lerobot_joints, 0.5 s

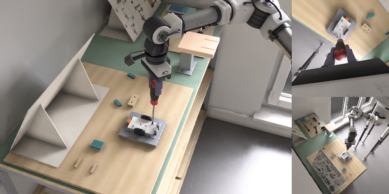R joints 48 108 -87 95 -71 90 -1, 763 16 1068, 0 1 -100, 75 -66 -1, 31. Torso joints 679. Base. Camera 501 813 1841, 25 -67 -70, -94 -34 0
{"j1.pos": 47.8, "j2.pos": 108.1, "j3.pos": -87.3, "j4.pos": 94.7, "j5.pos": -71.3, "j6.pos": 90.5, "j7.pos": -1.1, "grip.pos": 28, "t1.pos": 679.3, "forward.pos": 0.0, "left.pos": 0.0, "turn_left.pos": 0.0}

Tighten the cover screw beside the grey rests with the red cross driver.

{"j1.pos": 47.5, "j2.pos": 109.1, "j3.pos": -88.4, "j4.pos": 95.6, "j5.pos": -70.9, "j6.pos": 88.9, "j7.pos": 65.4, "grip.pos": 19, "t1.pos": 678.9, "forward.pos": 0.0, "left.pos": 0.1, "turn_left.pos": 0.0}
